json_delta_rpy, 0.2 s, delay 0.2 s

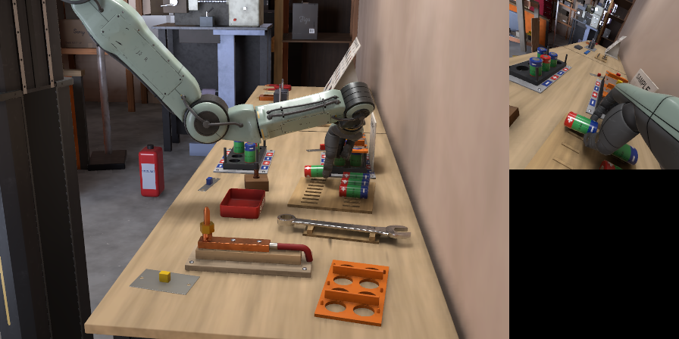R 537 372 48, -24 4 -97, -17 98 8, 13, tips 19 33 149, 22 78 150, 8 53 77, -13 50 68. Base. Camera 916 -1054 513, -36 88 -31, 92 38 0

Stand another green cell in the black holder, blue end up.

{"arm": {"position": {"x": -17.1, "y": 11.9, "z": 18.1}, "rotation": {"roll": 2.1, "pitch": -6.9, "yaw": 1.1}, "grip": 0.00}}
